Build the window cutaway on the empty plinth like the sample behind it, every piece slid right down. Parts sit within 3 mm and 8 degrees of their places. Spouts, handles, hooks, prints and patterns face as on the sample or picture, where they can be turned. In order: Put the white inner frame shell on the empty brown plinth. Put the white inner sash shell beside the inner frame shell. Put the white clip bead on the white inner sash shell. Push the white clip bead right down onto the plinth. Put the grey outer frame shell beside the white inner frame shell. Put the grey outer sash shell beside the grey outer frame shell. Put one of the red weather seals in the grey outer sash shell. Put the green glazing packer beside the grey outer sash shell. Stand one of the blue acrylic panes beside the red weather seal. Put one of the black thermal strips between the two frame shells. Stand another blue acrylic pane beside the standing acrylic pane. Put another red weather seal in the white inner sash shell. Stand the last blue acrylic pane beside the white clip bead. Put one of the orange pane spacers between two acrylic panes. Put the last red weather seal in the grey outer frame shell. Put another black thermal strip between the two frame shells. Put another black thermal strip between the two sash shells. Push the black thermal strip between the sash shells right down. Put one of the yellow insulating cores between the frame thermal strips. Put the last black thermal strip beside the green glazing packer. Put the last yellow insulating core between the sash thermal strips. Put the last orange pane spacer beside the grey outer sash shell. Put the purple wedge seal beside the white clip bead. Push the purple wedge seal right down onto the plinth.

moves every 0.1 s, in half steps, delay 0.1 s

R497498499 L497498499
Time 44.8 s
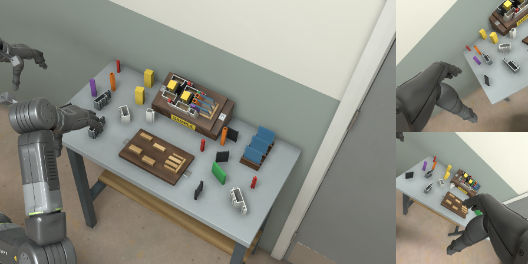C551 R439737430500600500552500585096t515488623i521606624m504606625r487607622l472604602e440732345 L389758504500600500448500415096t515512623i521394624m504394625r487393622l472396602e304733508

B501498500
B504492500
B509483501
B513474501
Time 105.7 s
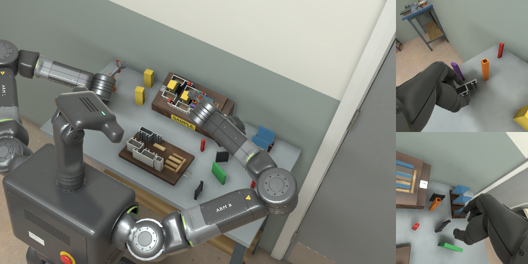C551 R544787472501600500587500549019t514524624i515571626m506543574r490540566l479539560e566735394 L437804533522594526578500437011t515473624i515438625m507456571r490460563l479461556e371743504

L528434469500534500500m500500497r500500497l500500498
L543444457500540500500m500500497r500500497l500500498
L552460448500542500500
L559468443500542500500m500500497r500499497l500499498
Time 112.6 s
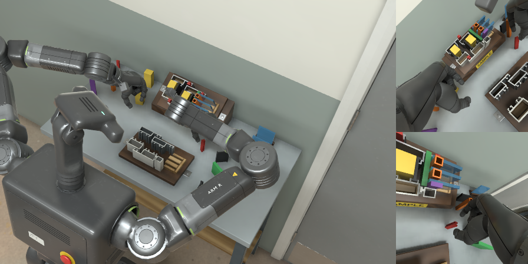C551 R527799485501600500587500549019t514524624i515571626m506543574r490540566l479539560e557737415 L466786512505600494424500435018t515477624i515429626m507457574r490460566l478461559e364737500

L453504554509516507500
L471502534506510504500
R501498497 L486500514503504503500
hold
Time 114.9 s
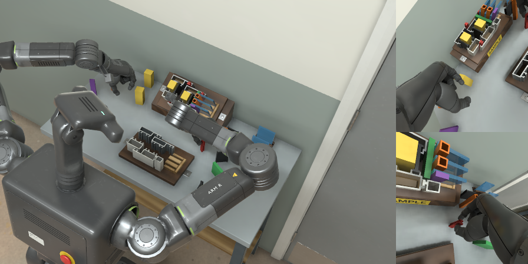C551 R527805485500600500588500548003t515533624i516557626m506544574r490540566l479539560e558741416 L458787522500600500418500442018t515477624i515429626m507457574r490460566l478461559e359740498

Rt500502500
Rt500505498i501492497
Rt501510497i502486495m500500497r500500497l501500498
Rt501512496i502485495
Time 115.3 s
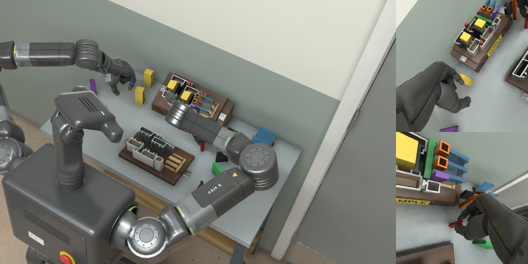C551 R527805485500600500588500548000t515534624i516556626m506544574r490540566l479539560e558741416 L458787522500600500418500442018t515477624i515429626m507457574r490460566l478461559e359740498

Rt501514495i502485494m500500497r500500497l501500497
Rt502515495m500500497r500500497l501500497
R503498497t501513496i502487495m500500497r500500497
Ri502488495m500500497r500500497l500500498
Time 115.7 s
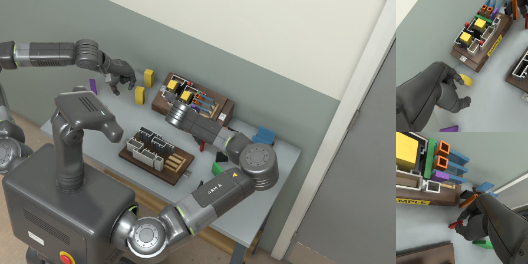C551 R527805485500600500588500548000t515535624i516554625m506544570r490540562l479539556e558741415 L458787522500600500418500442018t515477624i515429626m507457574r490460566l478461559e359740498

Rm500500497r500500497l500500498
Rt502512496m500500497l500500498
Rm500500497r500501498l500501498
Rt502513495m500500497r500501498
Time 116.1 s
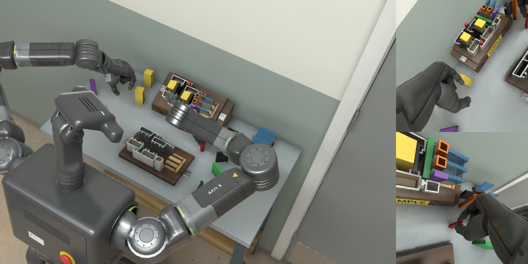C551 R527805485500600500588500548000t515534624i516554625m506544566r490540559l479539553e558741415 L458787522500600500418500442018t515477624i515429626m507457574r490460566l478461559e359740498

R499486498500498500500t502514495i503487495l500501499
R499466498500494500500t502515495i503486495m500501498r499501499l500501499
R487442495500484500500i502486494
R467428488500472500500i501485494r500501499l500501499e499460483
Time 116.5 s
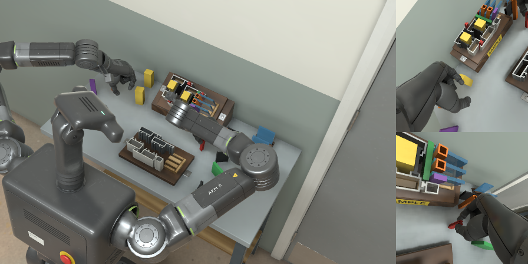C551 R527801485500600500586500550000t515535624i518555626m506545563r490541557l479540552e558739414 L458787522500600500418500442018t515477624i515429626m507457574r490460566l478461559e359740498

R445428482499464498500 Le499494498
R426442476499462498500
R413462473500460500500r499502499l500501500
R408476471500460500500
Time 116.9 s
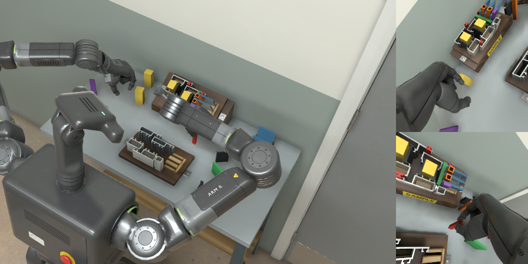C551 R516789481501600500572499569000t515535624i517555626m506545563r490542556l478541551e556732412 L458787522500600500418500442018t515477624i515429626m507457574r490460566l478461559e359739498

R418494473500464500500
R442512480500474500500e489498515
R467520488501486502500
R486514493501494502500
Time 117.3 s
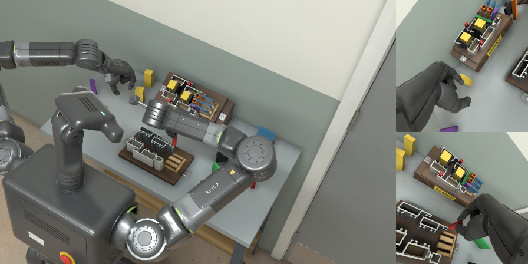C551 R502789477502600500556499583000t515535624i517555626m506545563r489543556l478542551e554731415 L458787522500600500418500442018t515477624i515429626m507457574r490460566l478461559e359739498

hold
hold
hold
R500500496506502498500
R500502496511504495500
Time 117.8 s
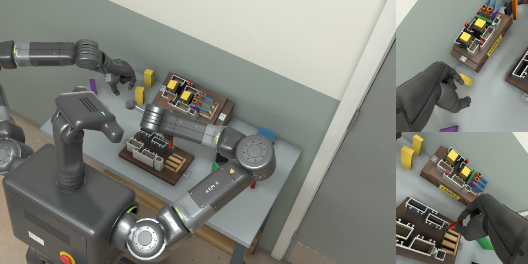C551 R500790477501600500555499584000t515535624i517555626m506545563r489543556l478542551e554731415 L458787522500600500418500442018t515477624i515429626m507457574r490460566l478461559e359739498

R500508496
R500510496
R500508496
hold
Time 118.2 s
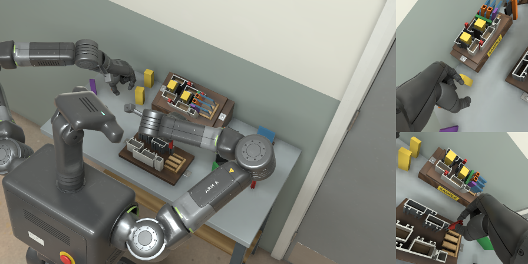C551 R500792477503600505556494583000t515535624i517555626m506545563r489543556l478542551e554732416 L458787522500600500418500442018t515477624i515429626m507457574r490460566l478461559e359739498

hold
R502502499
R502506499497500499500
R501514497
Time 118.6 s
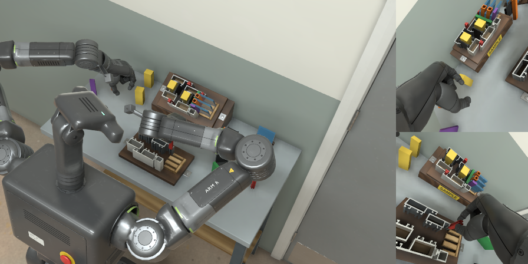C551 R501793477503600505556495583000t515535624i517555625m506545563r489543556l478542551e554732416 L458787522500600500418500442018t515477624i515429626m507457574r490460566l478461559e359739498

R499518498
R501516497t503514495
L501498497
hold
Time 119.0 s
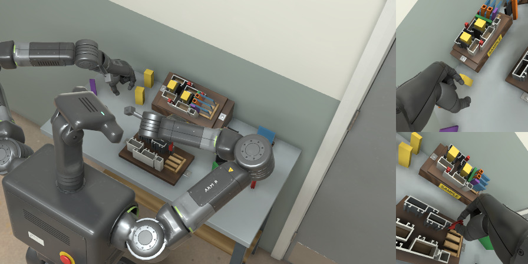C551 R501795477503600504556495583000t515535624i517555625m506545563r489543556l478542551e554733417 L458787522500600500418500442018t515477624i515429626m507457574r490460566l478461559e359739498

hold
R500504496502500499500
R500506496501498497500
R500516496
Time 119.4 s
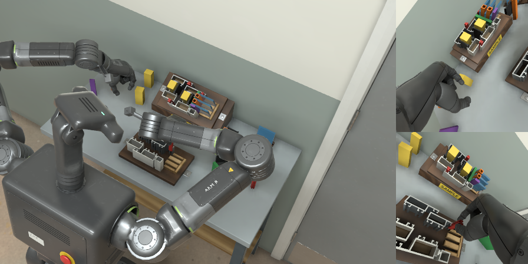C551 R500795477504600505555494583000t515535623i517555626m506545563r489543556l478542551e554734417 L458787522500600500418500442018t515477624i515429626m507457574r490460566l478461559e359739498

R501526497
R501534497e497514510
R501534497
R501524497
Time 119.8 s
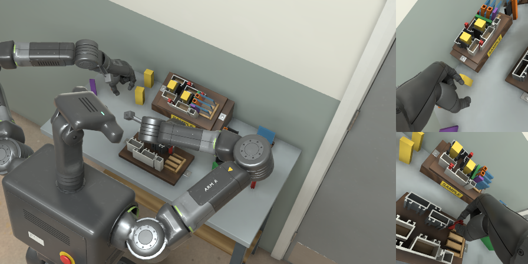C551 R500800477505600505555494583000t515535623i517555625m506545563r489543556l478542551e554736419 L458787522500600500418500442018t515477624i515429626m507457574r490460566l478461559e359739498

hold
R501504497
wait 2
R500500496t502507498i501492497
Rt500499500i500499500
R500498496i500501500
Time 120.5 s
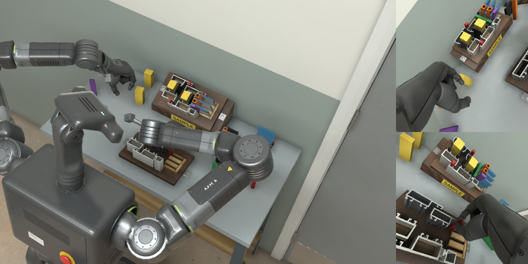C551 R500801477505600504555494583000t515535624i516555626m506545563r489543556l478542551e554736419 L458787522500600500418500442018t515477624i515429626m507457574r490460566l478461559e359739498

R500498496t500498500i500501500
R500490496t500498500i500502500
R500482496t500497500i500502500
R498472496i500503499
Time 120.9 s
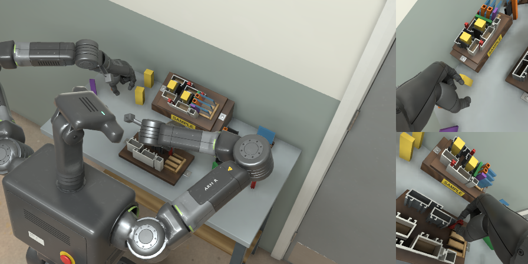C551 R500801476505600504555494583004t515532624i516557626m506545563r489543556l478542551e554736419 L458787522500600500418500442018t515477624i515429626m507457574r490460566l478461559e359739498

R499468498t501500500
R501476497t500502500
Rt500501500i499503500m500500502r500499502l500500502
R501496497m500499507r500498506l501498505
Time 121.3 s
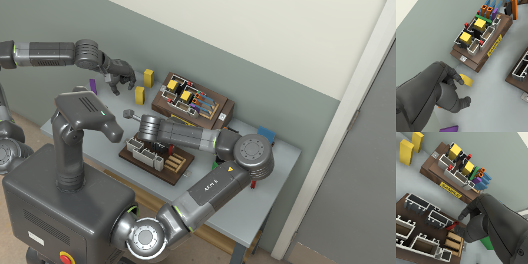C551 R500796476505600504555494583006t516532624i516560625m506545563r489543556l478542551e554734418 L458787522500600500418500442018t515477624i515429626m507457574r490460566l478461559e359739498

Rt500499501m500499505r500498504l501497505
Rm500499507r501497504l501498505
R508494499500496500500t500493500i500507500m500500505r501498504l500500503 Li500501500
R520484502499486498500t500488500i500512500m500500505l500500502
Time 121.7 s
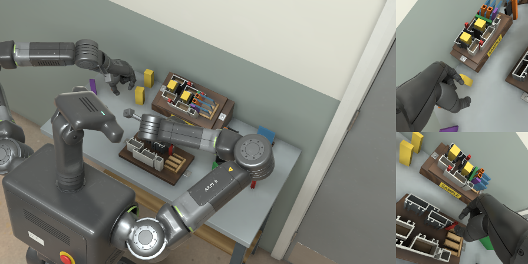C551 R500796476505600504555494583007t515531624i516563625m506543570r490540562l478539557e554734417 L458787522500600500418500442018t515477624i515429626m507457574r490460566l478461559e359739498

R537478506498478496500t500483500i500517500r500500502l500500502
R549480510498470494500t499482500i499518500r499501502
R557488511496468495500t500481500i500518500m500500501e536506440 L509494490
R559492512496466495500t500485500i500513500 L522488480
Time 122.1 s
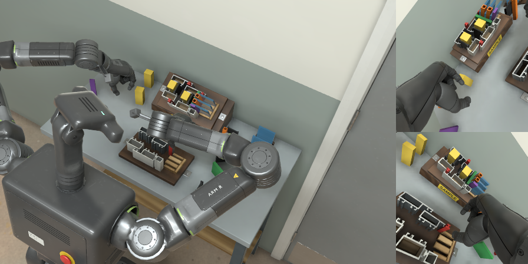C551 R508793478507600504541494591036t515512625i515583625m506544574r490540565l478539559e560734407 L458787522500600500418500442018t515477624i515430626m507457574r490460566l478461559e360739498

R557494511498468494500t500491500 L543484463
R558494511499466492500 L567486447
R558494511499466492500 L583492434e579464518
R558494511498466494500 L590496429
